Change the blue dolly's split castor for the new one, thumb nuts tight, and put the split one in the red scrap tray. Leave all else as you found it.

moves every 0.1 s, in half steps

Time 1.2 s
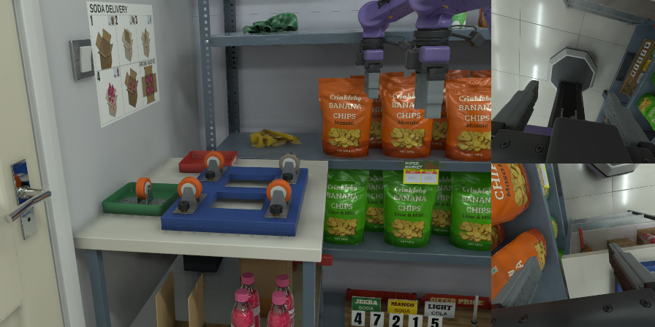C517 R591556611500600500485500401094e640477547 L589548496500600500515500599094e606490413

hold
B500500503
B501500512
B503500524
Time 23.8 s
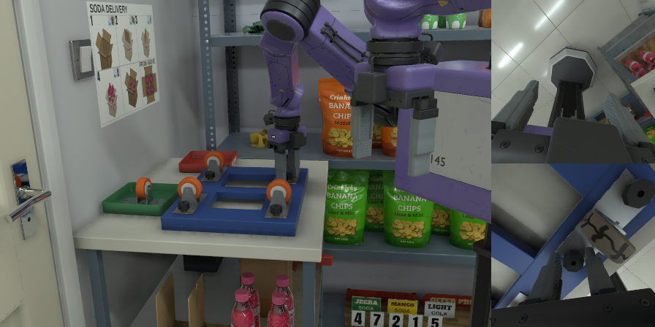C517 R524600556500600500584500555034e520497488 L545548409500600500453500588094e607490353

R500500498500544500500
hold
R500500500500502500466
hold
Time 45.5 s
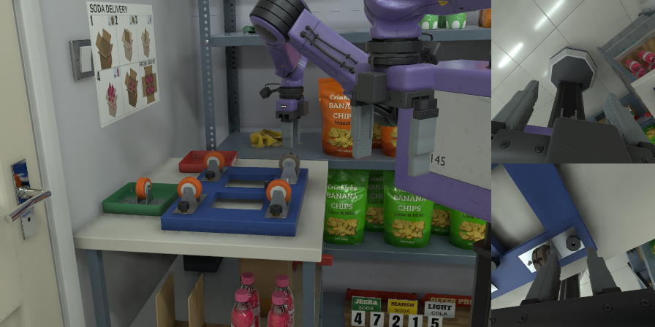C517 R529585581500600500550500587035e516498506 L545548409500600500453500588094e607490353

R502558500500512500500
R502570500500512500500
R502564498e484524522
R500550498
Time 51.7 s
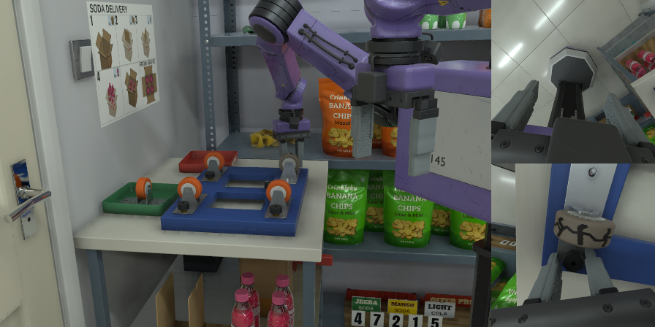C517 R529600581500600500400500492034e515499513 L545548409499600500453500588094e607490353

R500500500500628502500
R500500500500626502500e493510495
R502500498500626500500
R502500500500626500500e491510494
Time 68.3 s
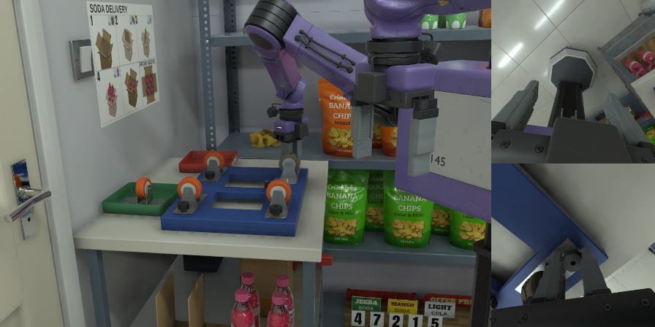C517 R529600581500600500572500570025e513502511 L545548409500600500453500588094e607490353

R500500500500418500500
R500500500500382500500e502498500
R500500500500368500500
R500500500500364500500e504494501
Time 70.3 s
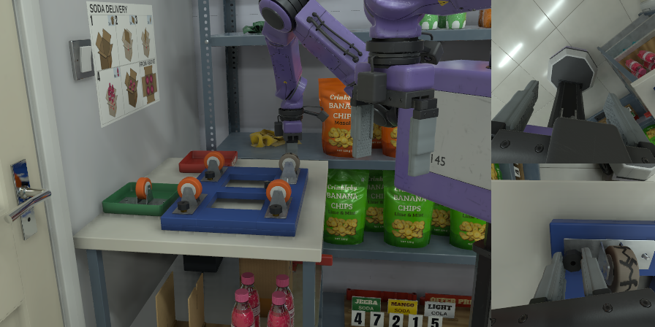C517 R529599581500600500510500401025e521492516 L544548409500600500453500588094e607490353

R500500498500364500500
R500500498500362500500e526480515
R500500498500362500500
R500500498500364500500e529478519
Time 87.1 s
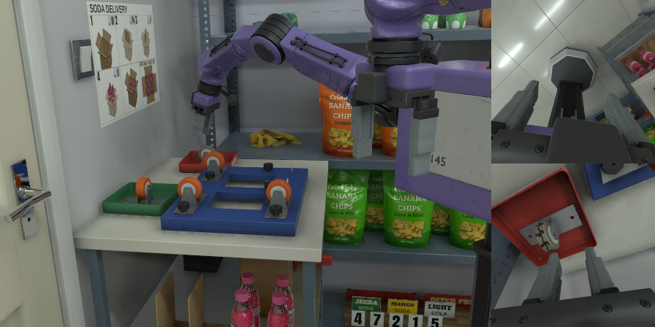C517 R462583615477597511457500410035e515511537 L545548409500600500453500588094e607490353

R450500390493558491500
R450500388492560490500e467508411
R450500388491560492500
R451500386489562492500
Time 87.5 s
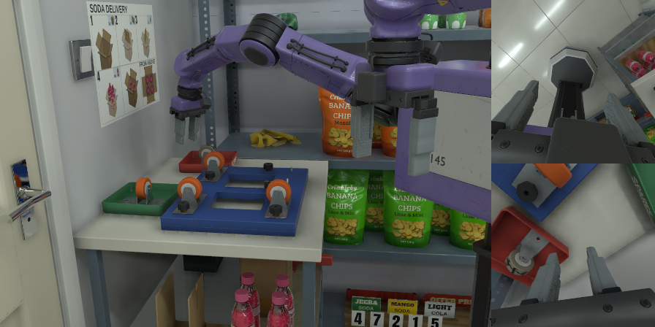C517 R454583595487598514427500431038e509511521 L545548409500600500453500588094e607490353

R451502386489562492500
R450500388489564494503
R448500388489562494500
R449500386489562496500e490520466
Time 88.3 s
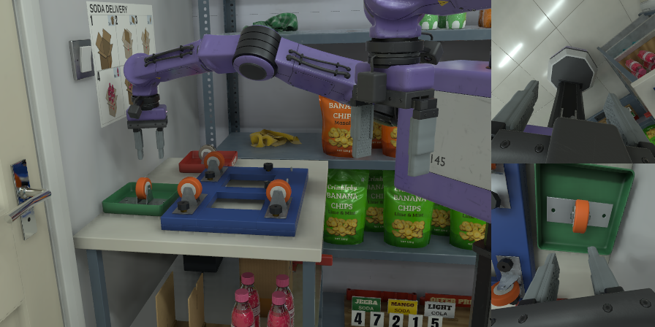C517 R435583555500600505400500499041e505517507 L544548409500600500453500588094e607490353

R473520443490548500500
R487524471492538501500
R496518489
R498506498498508502500
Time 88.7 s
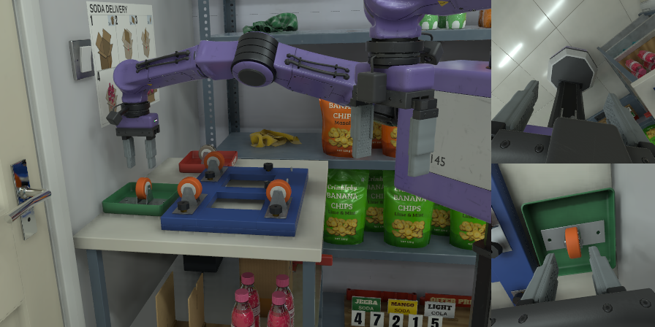C517 R432587547501600500403500523044e504519507 L544548409500600500453500588094e607490353

hold
hold
hold
hold
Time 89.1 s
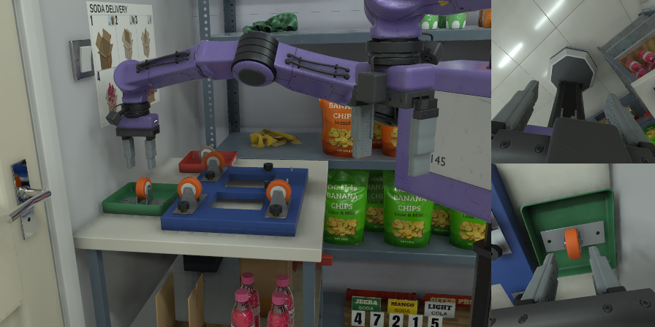C517 R432587547500600500403500523044e504519507 L545548409500600500453500588094e607490353

R502514502
R502528502
R502544502
R500548502
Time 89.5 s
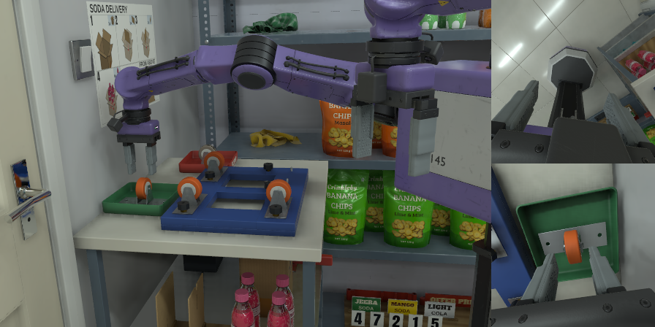C517 R432592547500600500403500523044e504521507 L545548409500600500453500588094e607490353

R500548502
R500540500
R500526500
hold
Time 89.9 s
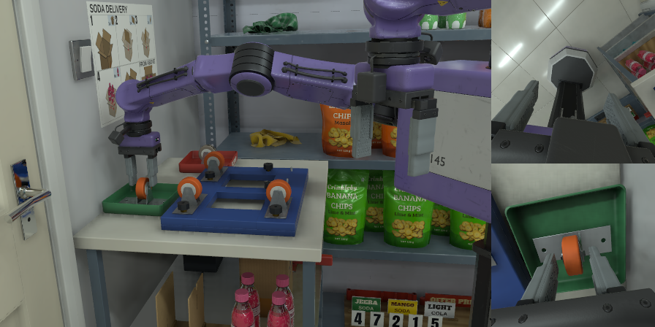C517 R432598548500600500403500523044e503524507 L544548409500600500453500588094e607490353

hold
R502500500500500500460
R502500500500500500460
R500498500500500500461
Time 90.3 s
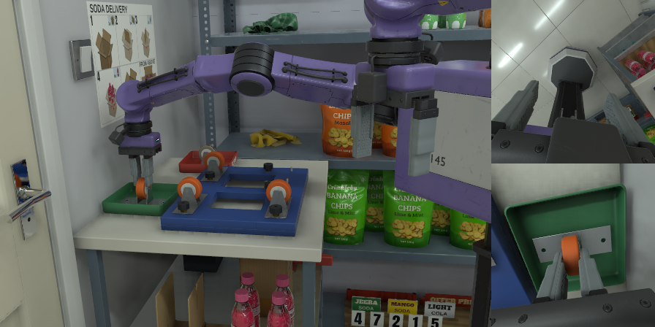C517 R432598548500600500403500523020e503525507 L545548409500600500453500588094e607490353

hold
R500500500
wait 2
R500482498
R500462500e505486497
R500430500500492500500e508472499
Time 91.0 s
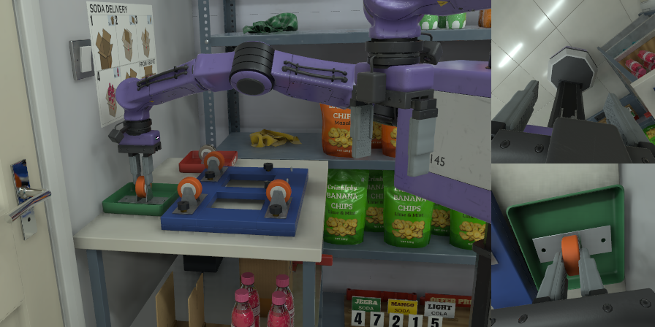C517 R432596548500600500403500523020e503523507 L544548409500600500453500588094e607490353

R502404500500484500500e512460502
R506384499500472500500
R516378503500464500500
R549406512500456500500
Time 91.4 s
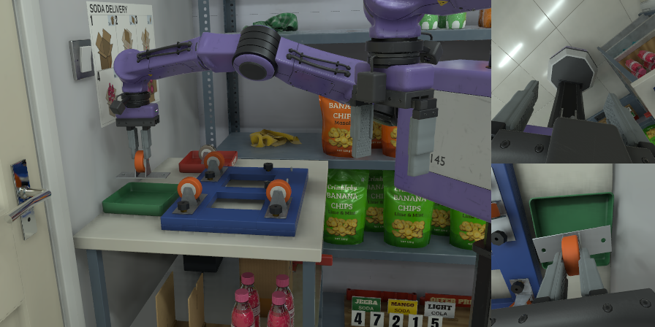C517 R432578548500600500400500509020e506515507 L544548409500600500453500588094e607490353

R588442521500454500500e538424454
R619474529500452498500
R631488531500450498500
R633496531500446498500
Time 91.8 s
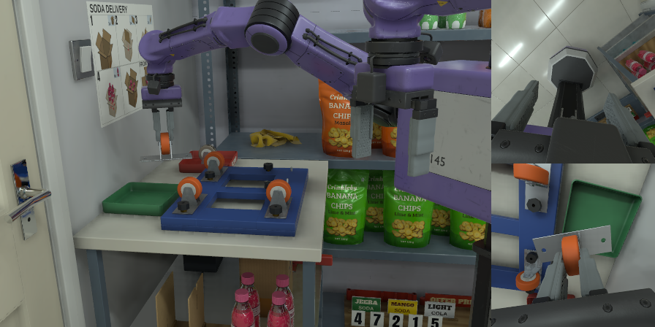C517 R450570552499600500402499480020e513501499 L544548409500600500453500588094e607490353

R632500533500446498500e545450463
R632500533500444498500e542458469
R632500533500444498500e541460477
R633500531500444498500e543460485
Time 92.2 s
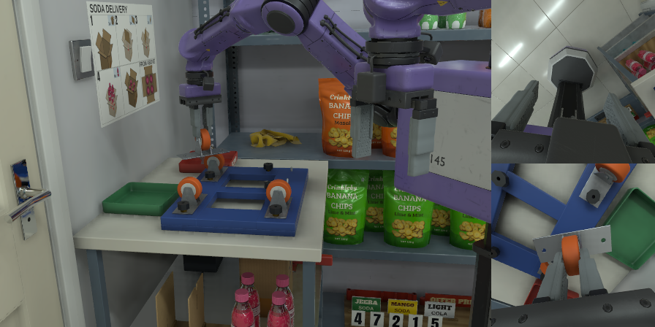C517 R473570558499600500415499448020e522493493 L544548409500600500453500588094e607490353

R635500531500444498500e542462493
R634500533500446498500e541464499
R632500533500446498500e540466503
R632500533500448498500e541466509
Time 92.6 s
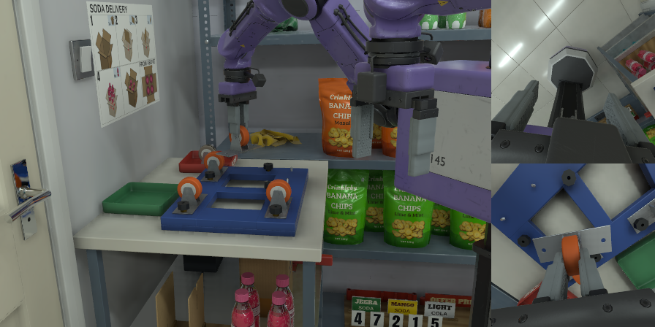C517 R496570564499600500437499423020e529486492 L544548409500600500453500588094e607490353

R628504532500448498500e538468515
R617520528500452498500e528474523
R600540523500454498500e517482531
R564552515502458498500e507492532
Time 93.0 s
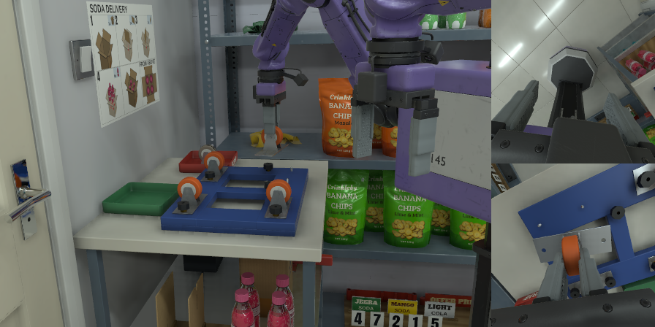C517 R517573569500600499463499407020e535481496 L545548409500600500453500588094e607490353

R531550509502462498500e499498528
R508532503502474500500e497500518
R502516500
hold
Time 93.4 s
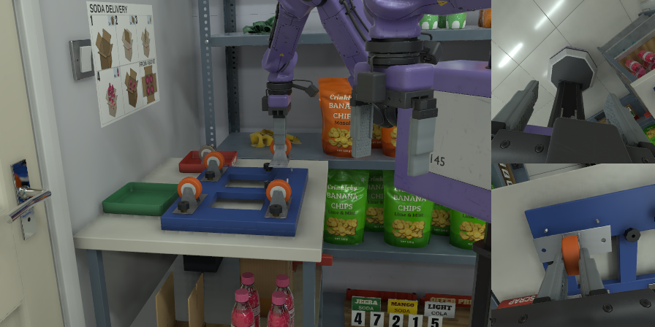C517 R521580570500600500480500402020e535480500 L544548409500600500453500588094e607490353

hold
hold
R513506498
R523514494500498498500
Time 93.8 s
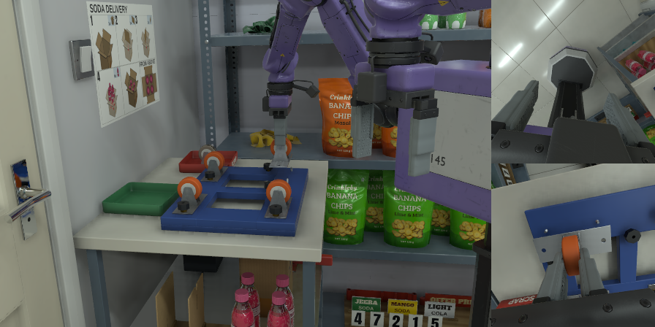C517 R522580570500600500480500402020e535480500 L544548409500600500453500588094e607490353

R532526493
R530532493500498500500
R521532496
R511530498
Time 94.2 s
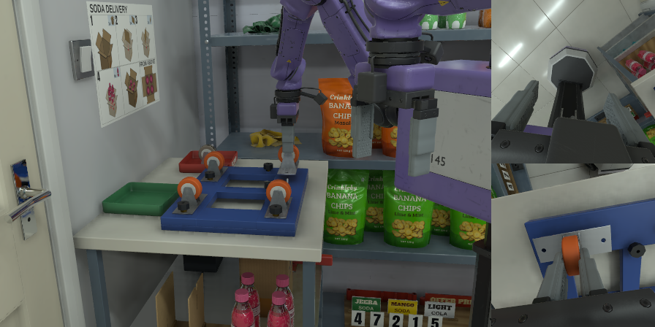C517 R527586569500600500481500402020e535480503 L545548409500600500453500588094e607490353

R502524498
R500522498
R500518498
R500516500
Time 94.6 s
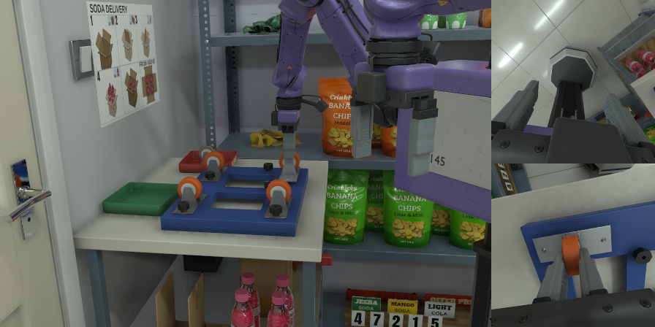C517 R527590569500600500481500402020e534480505 L544548409500600500453500588094e607490353

R500510500
hold
hold
R500502500500500500515
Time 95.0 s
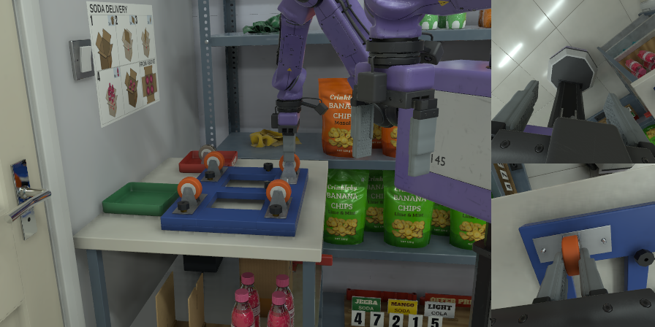C517 R527591569500600500481500402020e534481506 L545548409500600500453500588094e607490353

hold
hold
hold
R500496500
R500486500
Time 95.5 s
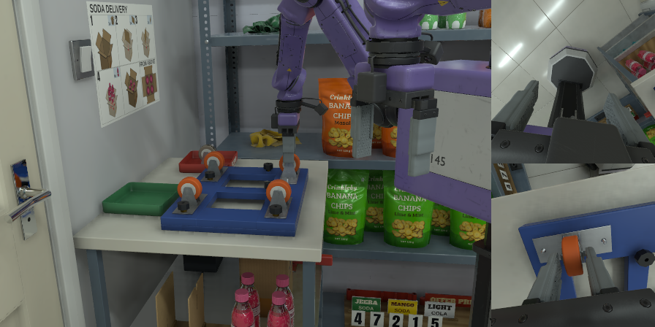C517 R527591569500600500481500402035e534481507 L544548409500600500453500588094e607490353

R500472502500496500500
R492458509500478500500e511494484
R482452521500454500500e515492496
R464464543500426500500e511494528
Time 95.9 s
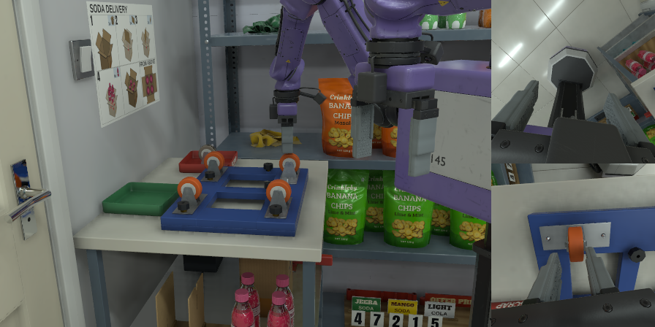C517 R525584571500600500498500400035e535480504 L545548409500600500453500588094e607490353

R451484559500404500503e508496560
R443504569500390500500e493508576
R444516567500382500500e485516575
R459534550500380500500e478524559
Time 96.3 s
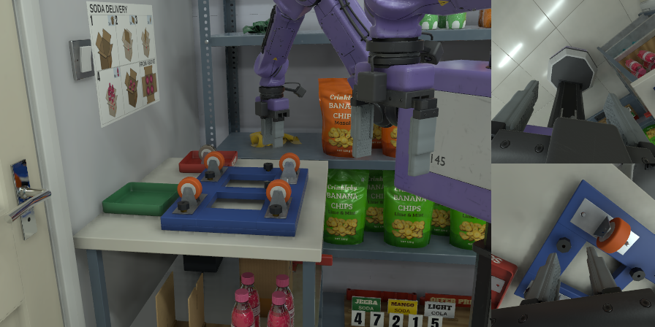C517 R515585583500600499561499421038e535480516 L544548409499600500453500588094e607490353

R475546526502384500500e485520550
R490546508502392502500e488516532
R498536502502406502500e496508524
R500522500502436502500
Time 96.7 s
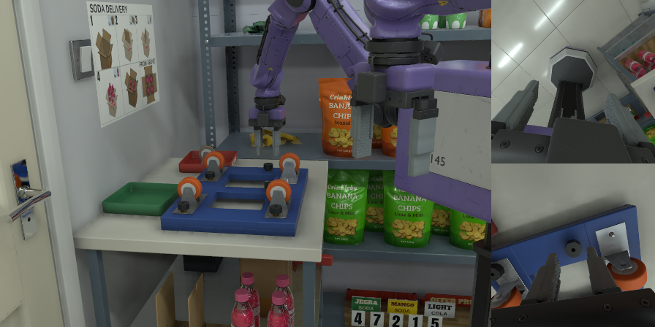C517 R513592585500600499596500473038e533484523 L544548409499600500453500588094e607490353

hold
R500502500
hold
hold
R500508500
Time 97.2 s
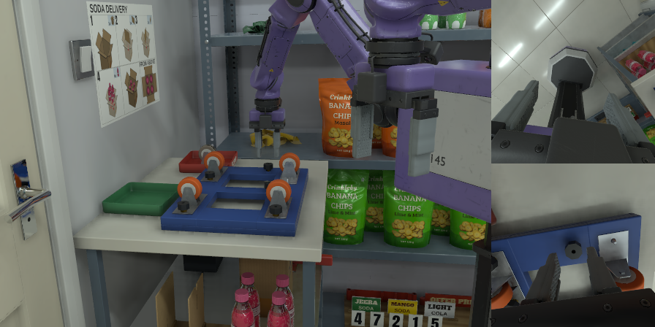C517 R513593585500600500598500481038e533483524 L544548409500600500453500588094e607490353

R502518498
R502530498
R500534498500500498497
R500534500
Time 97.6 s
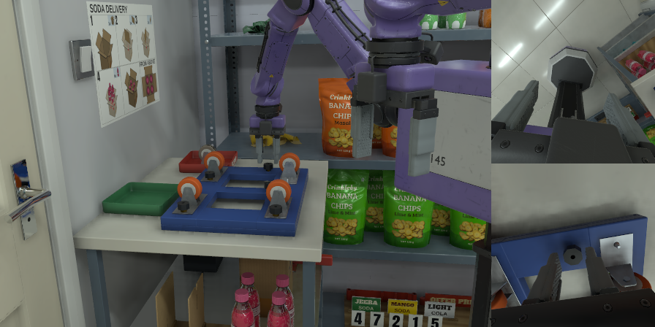C517 R513598585500600500598500481035e532485526 L545548409500600500453500588094e607490353

R500528500
hold
R500506498
hold
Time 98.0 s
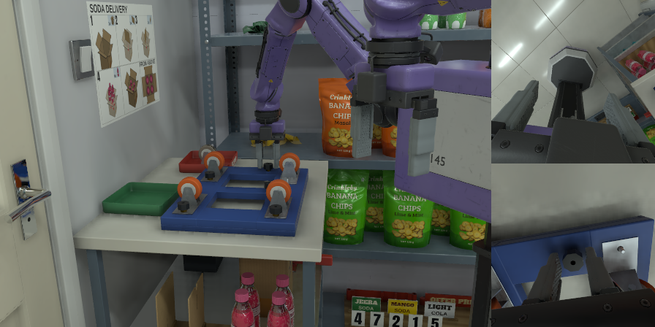C517 R513601585500600500598500481035e531486528 L544548409500600500453500588094e607490353

R500500498500500502465
R500500500
hold
hold
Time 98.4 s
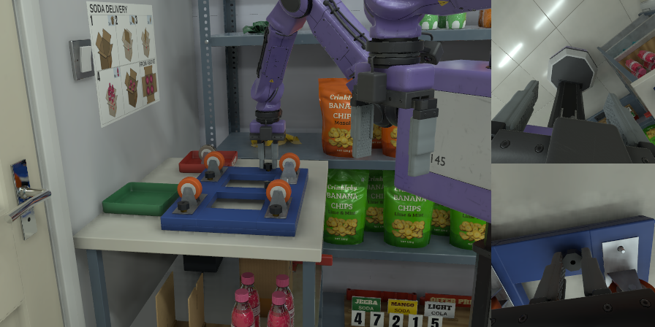C517 R513601585500600500598500481025e531486528 L545548409500600500453500588094e607490353

hold
hold
R500486500500492500500
R502470500500484500500
R517448497500476500500e523476473
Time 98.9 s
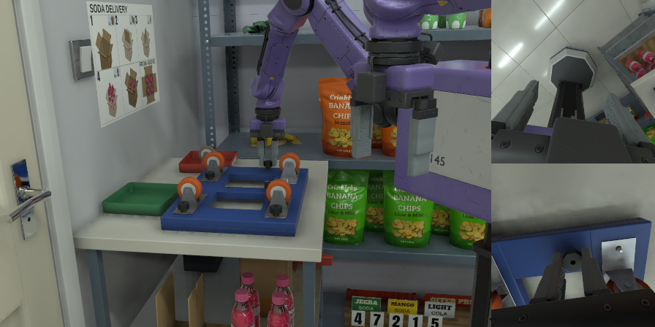C517 R513598585499600500599501487025e533485528 L544548409500600500453500588094e607490353

R536438492500474500500
R561448488500472498500
R578470485500474498500
R573490486498474498500
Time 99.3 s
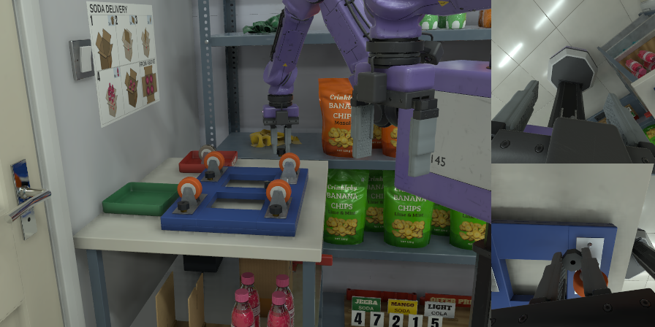C517 R524590582500600501600500503025e540479523 L545548409500600500453500588094e607490353

R555498489498478500500
R529500495
R513500498500492500500
hold
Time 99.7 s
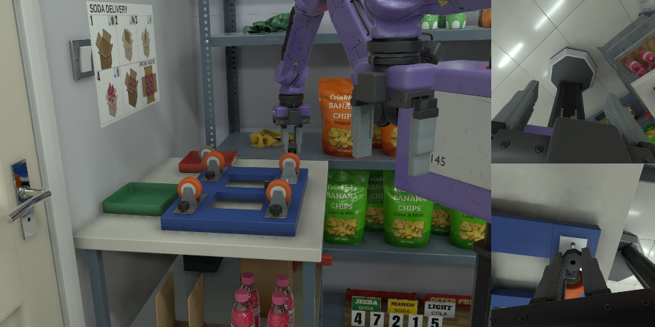C517 R529590582500600500599500512025e545477523 L545548409500600500453500588094e607490353

hold
hold
R500512500
R500526498
R500536498
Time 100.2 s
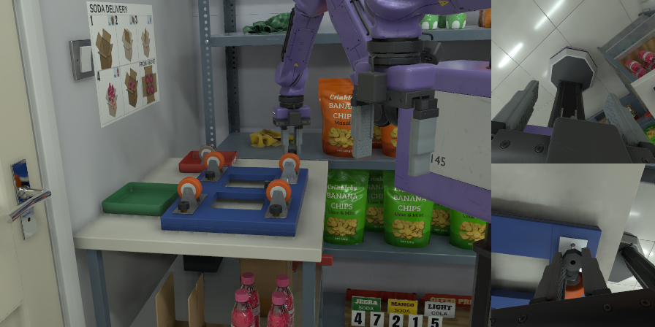C517 R530592581500600500599500512025e544477524 L545548409499600500453500588094e607490353

R500538498
R498532498
R500524498
R500516500e489508506
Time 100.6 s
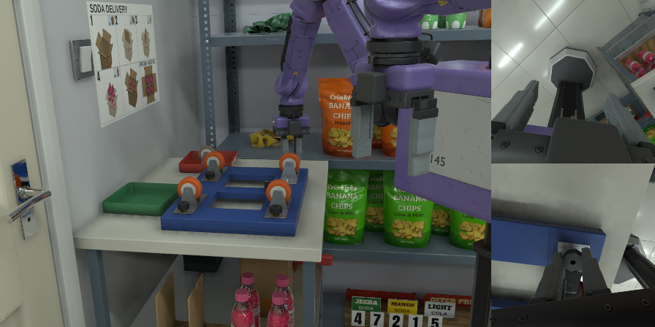C517 R529598581500600500599500512025e543479528 L544548409500600500453500588094e607490353

R500512500e489508504
R500508500e491504503
Re497502504
hold
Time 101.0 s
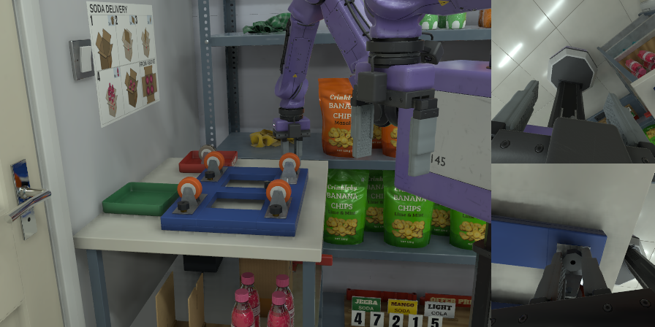C517 R529599581500600500599500512025e542480529 L545548409499600500453500588094e607490353

hold
R500502500500548500500
R500502500500594500500
R500502500500628500500
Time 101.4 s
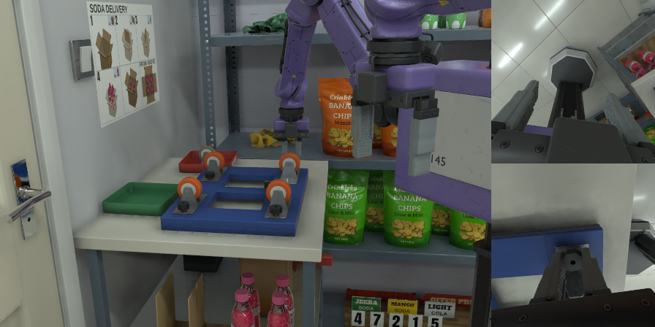C517 R529599581500600500598500479025e539481527 L545548409499600500453500588094e607490353

R500502500500636500500e448524471
R500502500500638500500
R500502500500638500500
R502502500500636500500e455528476
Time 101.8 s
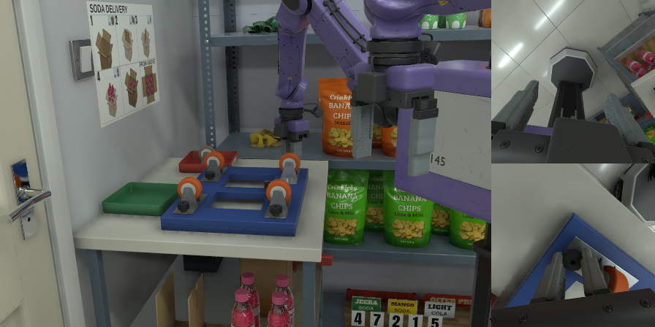C517 R529599581500600500550500413025e531484522 L544548409499600500453500588094e607490353

R502502498500636500500
R502502498500638500500
R502502498498638500500e467528480
R502502498498638500500
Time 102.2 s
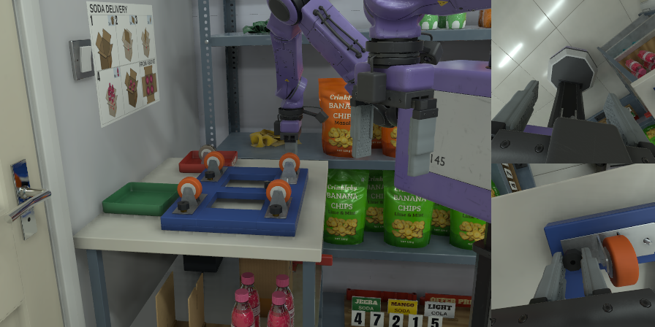C517 R529599582500600500469500405025e525489518 L544548409500600500453500588094e607490353

R502502498498638500500
R502502498498638500500e474522487
R502502498498638500500
R501502496498636500500
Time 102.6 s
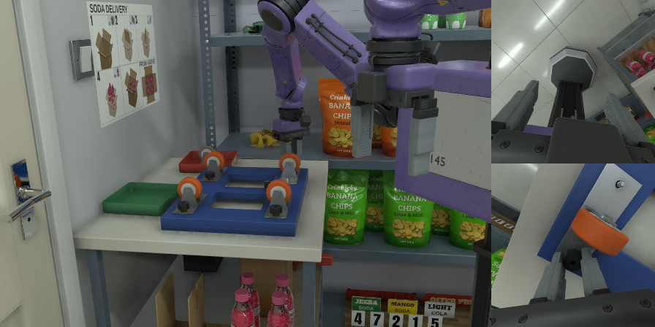C517 R529599582500600500408500460025e520493515 L544548409499600500453500588094e607490353

R501502496500636500500e481520491
R501502496500638500500
R501502496500638500500e483520491
R501502496500638500500
